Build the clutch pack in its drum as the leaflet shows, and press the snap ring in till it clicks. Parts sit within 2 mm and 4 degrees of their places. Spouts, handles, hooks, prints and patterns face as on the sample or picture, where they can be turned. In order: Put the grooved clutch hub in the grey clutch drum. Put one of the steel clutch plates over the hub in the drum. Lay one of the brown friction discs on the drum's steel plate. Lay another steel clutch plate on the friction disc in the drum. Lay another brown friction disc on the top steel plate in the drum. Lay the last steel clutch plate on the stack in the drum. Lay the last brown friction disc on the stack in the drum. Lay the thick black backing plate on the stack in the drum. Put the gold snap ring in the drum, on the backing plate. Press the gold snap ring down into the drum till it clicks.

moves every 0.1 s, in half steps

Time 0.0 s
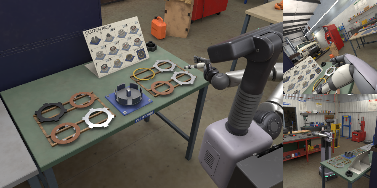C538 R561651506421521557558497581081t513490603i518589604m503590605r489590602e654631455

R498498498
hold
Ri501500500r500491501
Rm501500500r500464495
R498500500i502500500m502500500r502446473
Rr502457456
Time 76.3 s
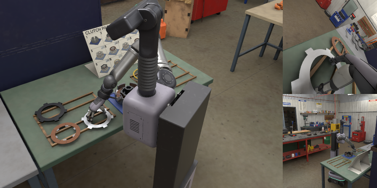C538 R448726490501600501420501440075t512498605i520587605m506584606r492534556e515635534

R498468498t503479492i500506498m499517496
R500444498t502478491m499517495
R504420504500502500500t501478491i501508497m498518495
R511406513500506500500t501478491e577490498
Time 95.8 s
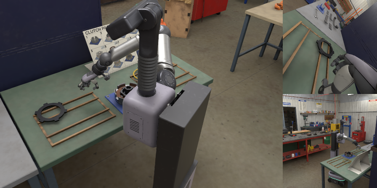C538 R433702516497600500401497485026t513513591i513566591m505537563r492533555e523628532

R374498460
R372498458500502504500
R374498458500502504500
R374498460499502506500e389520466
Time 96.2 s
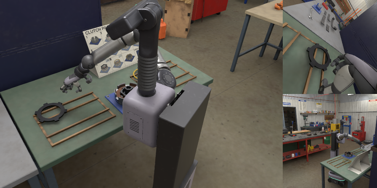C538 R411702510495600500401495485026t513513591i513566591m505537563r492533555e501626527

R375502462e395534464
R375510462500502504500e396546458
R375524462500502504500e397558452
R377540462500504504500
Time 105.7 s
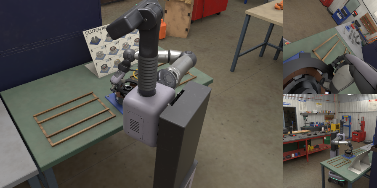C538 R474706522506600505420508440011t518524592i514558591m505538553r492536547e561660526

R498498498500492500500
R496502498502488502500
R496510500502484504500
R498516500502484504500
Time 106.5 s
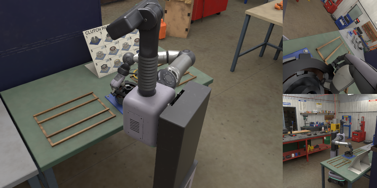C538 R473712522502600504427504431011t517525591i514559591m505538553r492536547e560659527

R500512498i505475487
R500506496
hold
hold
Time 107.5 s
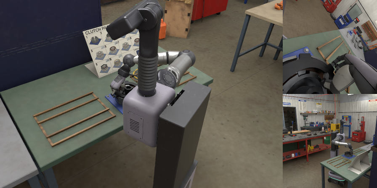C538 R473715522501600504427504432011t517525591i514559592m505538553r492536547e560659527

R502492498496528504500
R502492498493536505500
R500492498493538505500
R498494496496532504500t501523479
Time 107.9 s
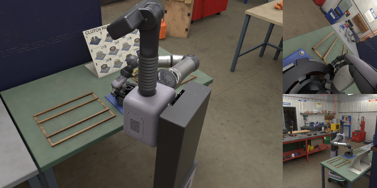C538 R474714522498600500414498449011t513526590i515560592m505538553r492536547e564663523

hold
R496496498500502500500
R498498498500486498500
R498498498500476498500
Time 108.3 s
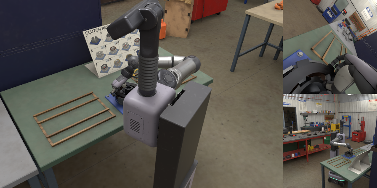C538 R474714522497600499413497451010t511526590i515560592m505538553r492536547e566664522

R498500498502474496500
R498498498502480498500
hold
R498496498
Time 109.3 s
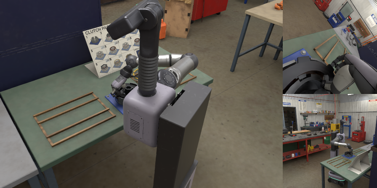C538 R473715522497600499420497440014t514522592i514560592m505538553r492536547e563662525

R494488495500500500500t500498498i500504500
R496484496t499492499i499507500m500499502r500499502
R500470498t499490500i499505499m500499506r500498505
R504452502t499493500i499501499m500498506r500498506
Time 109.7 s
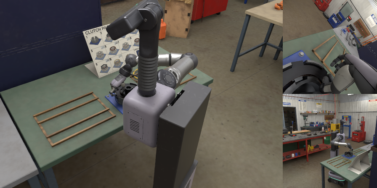C538 R473712521497600499420497440023t513516591i513567592m505537555r492535549e563662525

R517444512500500498500t500497500m500499506r500499505
R532446522502500496500i500499500m500500504r500500504
R548462536m500501503
R558478541502498496500
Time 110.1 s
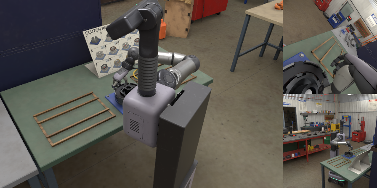C538 R477703525498600499420498440025t513513591i513566592m505536561r492534555e566664522

R548492536
R534498524500500496500
R515500512
hold
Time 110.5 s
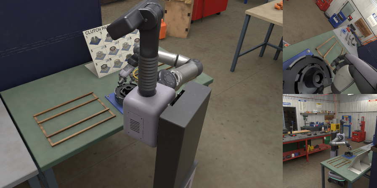C538 R484702530500600500420500440026t513513591i513566592m505537562r492534555e569667519

R500498500
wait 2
Rt500500501i500501502m500500501
Rt500497506i501506508m499501510
Rt502489512i502514512m499509527
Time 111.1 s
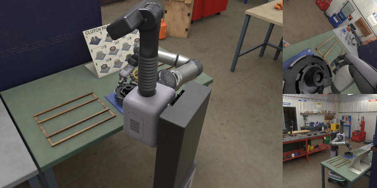C538 R484702530500600500420500440026t513513591i513567593m505537563r492534555e569667519

Rt501481512i504519510m499533539
Rt501481506i506515504m501550531
Rt498488501i503507501m501538516
Rt498494499i503503500m501525503
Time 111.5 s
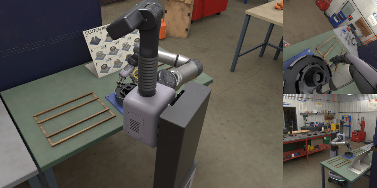C538 R484702530500600500420500440080t514492604i518588604m505580606r492534555e569667519

Rm500510499
Rm500505499
R500500502t500508501i500490501m500491499
R500500504t500516501i500488501m500488500
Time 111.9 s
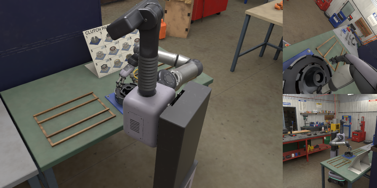C538 R484702530500600500420500440081t513490603i520588605m505589605r492534555e569667519

R502500516t500515501i500489500m500488500
R506498535t500512500i500490499m500488500
R514498560t500512500i500490500m500488500
R519498585t500513500i500488500m500488500
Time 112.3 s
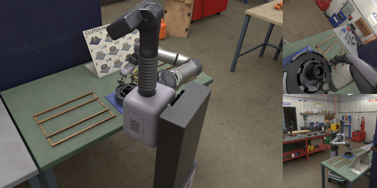C538 R485702534500600500420500440053t513507605i519572605m505572605r492534555e568667520

R521500601502500500500t500512500i500488500m500488500
R524500611t500510500i500489500m500489500
R525502615t500503499i500498499m500498499
R525508617t500501500i500497500m500498500
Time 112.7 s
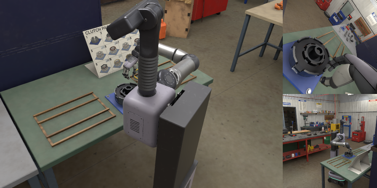C538 R490703554500600500420500440024t513521605i520558605m505558605r492534555e564662524

R525520617t500503499i500497499m500498499
R526534614t501512497i500493499m500493498r500500498
R523544603t500501500i501500500m500499500r500499500
R518546589t500507499i500497500m500497500r500500499
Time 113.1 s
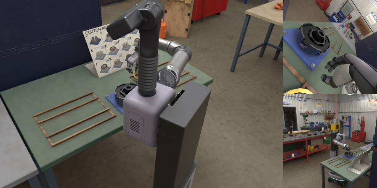C538 R494708573500600499420500440014t513527603i520554604m505554604r492534554e553653531

R513538566t499495502i500503501m500503502r500500501
R508524541t500505499i499497500m500498500
R504512519t500496501i500501501m500501501r500500501
Ri500501500
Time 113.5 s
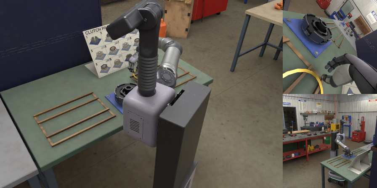C538 R496713582500600500420500440014t513528604i519554605m505555605r492534555e543651534

R502500500
hold
hold
hold
R500504496t500499500
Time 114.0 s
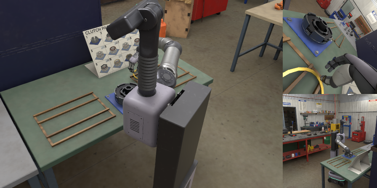C538 R496713583500600500420500440019t513524605i520556605m505556606r492534555e543651534

R502510496500502500500
R504526496
R504540496
R502552496
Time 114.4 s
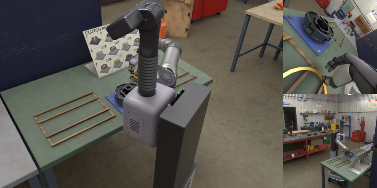C538 R496716582500600500420500441020t513523604i520556605m505556606r492534555e542652535

R500554496
R498542498
R498526498
hold
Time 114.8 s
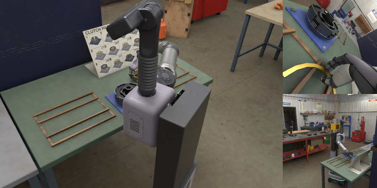C538 R497725582500600500420500441020t513523604i520556605m505556606r492534555e539654535

hold
R500500498
Rt500504500i500497500m500495500
Rt500505500i500496500
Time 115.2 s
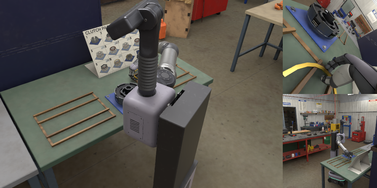C538 R497726582500600500420500441017t513525605i520554605m505553605r492534555e539654535

Rt500505500i500496500m500495500
Rt500505500i500496500m500495500
Rt500504500i500496500m500495500
Rt500504500i500495500m500495500
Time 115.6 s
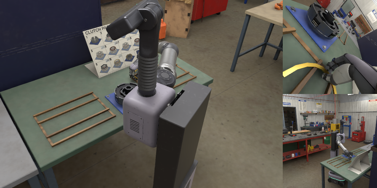C538 R497726582500600500420500441007t513530605i520550605m505549606r492534555e539654535

Rt500505500i500495500m501500500
Rt500500499i500495500m500501500
Rt500502499i500497500m500499499
Rt500506498i499498499m500495498
Rt501512497i499496498m500494498r500500498
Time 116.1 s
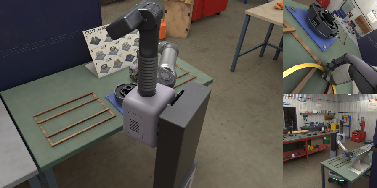C538 R497726582500600500420500441005t513530605i520547606m505547605r492534555e539654535

Rt501514495i499495497m499494497
Rt501513496r500500498
R500498498i499495498m499494497r500500498
R498494498t501505498i499495498m500497499r500500498
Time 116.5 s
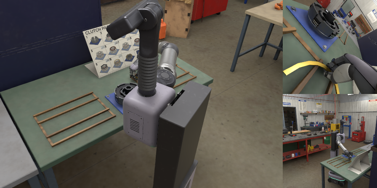C538 R497726582500600500420500441000t513537603i520546604m505543603r492534553e539654535

R498484496r500500498
R499476494r500500498
R499460492500502502500i499496499r500500498
R499446488r500500498
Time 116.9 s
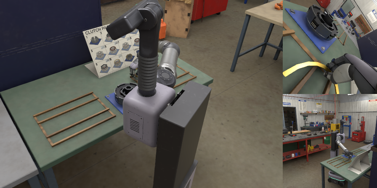C538 R497723582500600500419500441000t513536603i520545604m505543604r492534550e541653535

R500426478r500501498
R502410468500502500500r500501498
R501396456500504500500t500506498
R502388444500506500500t501507498r500501499
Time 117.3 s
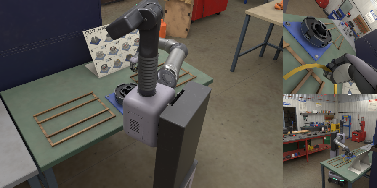C538 R497711579499600500419500442000t513536603i519544604m505542603r492535548e552652531

R502384432500508500500i499498499r500501499
R503386422500510498500t500496501i500500501m500502501r500498508
R503394416500510498500t500499500m500500501r500498508
R504406412498510498500t501505498i500498499m500498499r500499504
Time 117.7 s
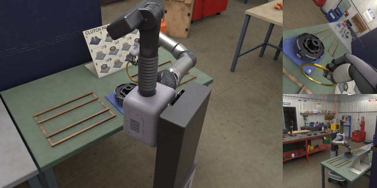C538 R497692567499600501416500446000t513535604i519545605m505544604r492534551e562661525

R504422410498510500500t501509497i499496498m500496498r500500498
R504438412498510500500
R503458418498510500500r500500498
R502472426500508500500r500500498
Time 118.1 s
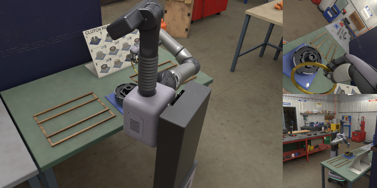C538 R498679552500600501413500451000t513537603i519544605m505543604r492534552e566668521

R501490438500506500500r500500498
R500502450500504500500r500500498e516520480
R498510464498504500500r500501498e516514482
R499514474
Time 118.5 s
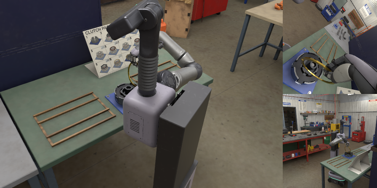C538 R498678542500600501411500454000t513538603i519544605m505543604r492534549e569672518

R500512484
R499508492r500501499
hold
Rr500501499
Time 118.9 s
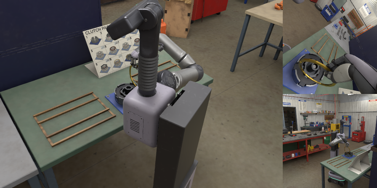C538 R499680540500600500411500455000t513538603i519544605m505543604r492535548e570673516

hold
hold
R498508498
R496518498
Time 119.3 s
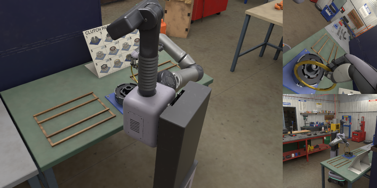C538 R499680540500600500411500455000t513538603i519544605m505543604r492536547e570673516

R494522495
R493520493
R483514488
R474510481
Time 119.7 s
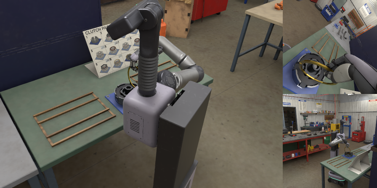C538 R497684539500600500411500455000t513538603i519544605m505543604r492536547e571674515

R461510472
R459510469
R472506477
hold
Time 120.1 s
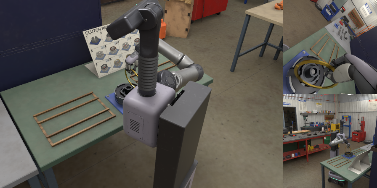C538 R492685535500600500411500455000t513538603i519544605m505543604r492536547e570672517

R496500496
Rt500501500i500499500m500499500r500501499
R498500498t500499500m500500501r500500501
R479510486500498500500m500499500r500499502
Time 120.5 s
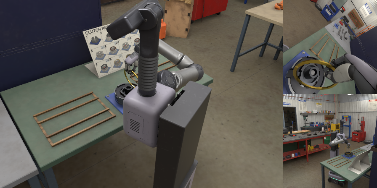C538 R491686534500600500411500455000t513537603i519545605m505543605r492536547e570672516

R455526467500494500500t500501500r500499503
R440542457500490500500
R439552455500488500500
R446560460500488500500r500499501
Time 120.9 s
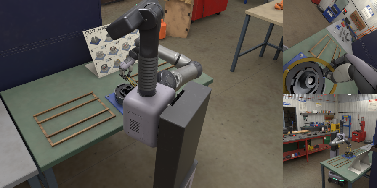C538 R483692529500600500413500451000t513536604i520544605m505543605r492535550e568669519

R454568465500488500500
R463572470500488502500
R470574477500488502500
R478564483500488502500
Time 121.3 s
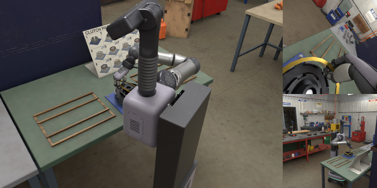C538 R476704523500600500417500445000t513536604i520545605m505543605r492534550e566666522

R485552488500488500500
R493536493
R496522496
R498512496
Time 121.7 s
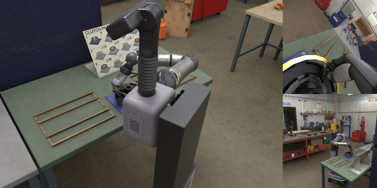C538 R474711522500600500420500440000t513536604i520545605m505543605r492534550e564664524

hold
hold
hold
hold
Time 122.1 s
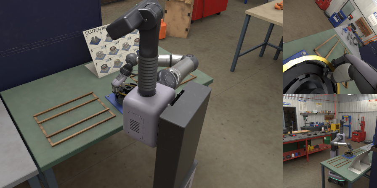C538 R474712522500600500420500440000t513536604i520545605m505543605r492534550e563664524

R498498498502498500500r500500501
Rt500496500i500503500m500504500r500500502
R496498498t500489501i501509501m500510501r500500504
R496498498t500486501i501512500m500513501r500499504
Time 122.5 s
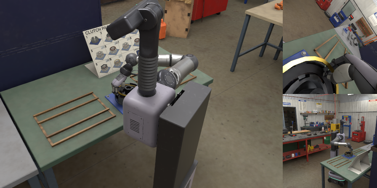C538 R474712522500600501420500440002t513533604i520548605m505547605r492534552e563663524

R496498496i500510500
R496496496
R498496498i500502500r500500501
R500496500
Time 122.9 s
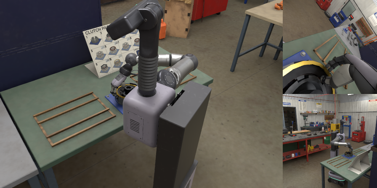C538 R474712521500600501420500440022t513522605i520558605m505557606r492533555e563663524

R504496502i500499500
R508496505
R508496505
R508498505
